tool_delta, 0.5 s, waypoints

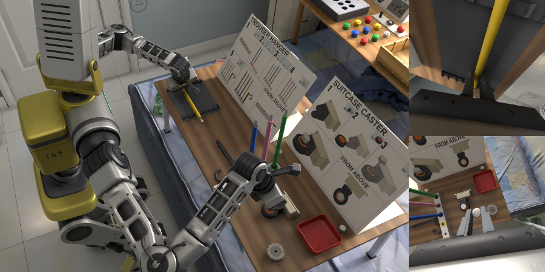R 197 929 577, 44 88 16, 34 0 -94, 19. L -81 1125 1204, 4 93 36, -89 19 -40, 13. Base. Camera 1455, 0 76 65, 100 0 0

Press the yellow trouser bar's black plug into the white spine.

R500500500500500500481 L520474430498515497487 B500500500
